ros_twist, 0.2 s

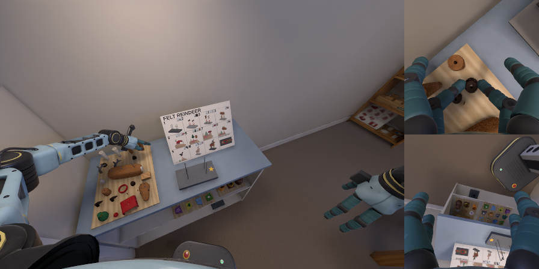R 302 -380 306, 0 1 -100, -71 71 1, 112, tips 19 -66 131, 19 66 131, -19 66 131, -19 -66 131. L 573 451 95, 51 -9 -86, -19 -98 -1, 102, tips 19 52 131, 19 -66 131, -19 -16 131, -19 16 131. Base. Camera 131 12 727, 67 10 -73, 14 -99 0

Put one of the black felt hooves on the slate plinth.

right_twist: {linear: {x: 0.000, y: 0.000, z: 0.000}, angular: {x: 0.00, y: 0.00, z: 0.00}}
right_gripper: {position: 0.112}
right_thumb: {thumb_x: 0.000, thumb_y: 0.000, thumb_z: 0.000}
right_index: {index_x: 0.000, index_y: 0.000, index_z: 0.000}
right_middle: {middle_x: 0.000, middle_y: 0.000, middle_z: 0.000}
right_ring: {ring_x: 0.000, ring_y: 0.000, ring_z: 0.000}
left_twist: {linear: {x: -0.001, y: -0.002, z: 0.118}, angular: {x: 0.00, y: 0.00, z: 0.00}}
left_gripper: {position: 0.102}
left_thumb: {thumb_x: 0.000, thumb_y: 0.000, thumb_z: 0.000}
left_index: {index_x: 0.000, index_y: 0.000, index_z: 0.000}
left_middle: {middle_x: 0.000, middle_y: 0.000, middle_z: 0.000}
left_ring: {ring_x: 0.000, ring_y: 0.000, ring_z: 0.000}
cmd_vel: {linear: {x: 0.000, y: 0.000}, angular: {z: 0.00}}
